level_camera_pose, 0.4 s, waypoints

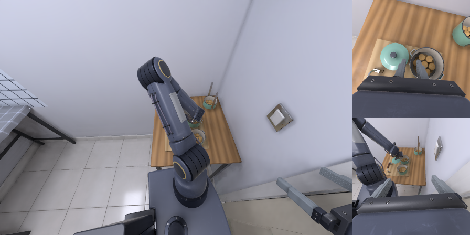R 309 311 52, -14 59 79, 98 -2 19, 110. L 83 671 517, -11 82 55, 98 0 19, 28. Base. Head 80 53. Camera 775, 0 80 60, 100 0 0
R577578263486559579598498519110 L521668379489582555598500519028 B500500500 E500500

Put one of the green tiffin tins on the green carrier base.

L520680382489583555598500519028
